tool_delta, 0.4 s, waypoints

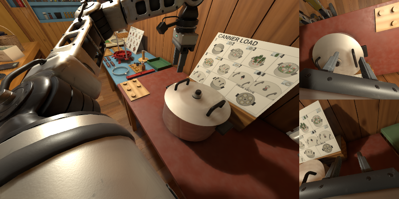R 414 247 107, 70 49 52, 52 13 -84, 46. L 117 191 396, 0 100 0, -7 0 100, 58. Base. Head 49 45. Camera 519, 0 70 71, 100 0 0

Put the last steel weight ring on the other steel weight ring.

done
